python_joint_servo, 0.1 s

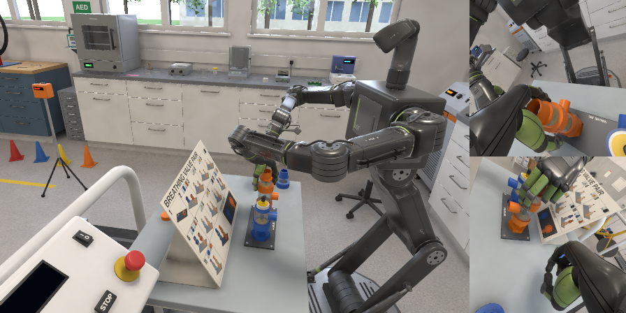R joints 68 57 -84 124 -127 54 -146, 424 -139 109, 1 0 -100, 77 64 0, 0, tips 18 39 104, 20 54 106, 6 45 64, -10 42 57, -22 41 52. L joints 82 19 -88 69 119 -92 -97, 454 49 141, 0 1 -100, 83 56 0, 65, tips 15 -7 124, 24 -87 126, 6 -86 125, -10 -41 61, -22 -40 54. Torso joints 462. Base. Camera 648 983 692, -8 -90 -43, -100 8 3
right.servo_j([1.186, 1.002, -1.468, 2.164, -2.221, 0.937, -2.550])
right.gripper.move(0.000)
right.move_thumb(0.018, 0.039, 0.104)
right.move_index(0.020, 0.054, 0.106)
right.move_middle(0.006, 0.045, 0.064)
right.move_ring(-0.010, 0.042, 0.057)
right.move_little(-0.022, 0.041, 0.052)
left.servo_j([1.426, 0.337, -1.528, 1.205, 2.082, -1.599, -1.688])
left.gripper.move(0.065)
left.move_thumb(0.015, -0.007, 0.124)
left.move_index(0.024, -0.087, 0.126)
left.move_middle(0.006, -0.086, 0.125)
left.move_ring(-0.010, -0.041, 0.061)
left.move_little(-0.022, -0.040, 0.054)
torso.move(0.462)
base.move(0.000, 0.000, 0.000)

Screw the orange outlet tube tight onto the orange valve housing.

right.move_thumb(0.022, 0.064, 0.086)
right.move_index(0.025, 0.031, 0.087)
right.move_middle(0.006, 0.045, 0.065)
right.move_ring(-0.010, 0.042, 0.058)
right.move_little(-0.021, 0.042, 0.052)
left.servo_j([1.426, 0.336, -1.528, 1.207, 2.081, -1.597, -1.686])
left.move_middle(0.006, -0.087, 0.125)
left.move_ring(-0.010, -0.041, 0.062)
left.move_little(-0.021, -0.039, 0.058)
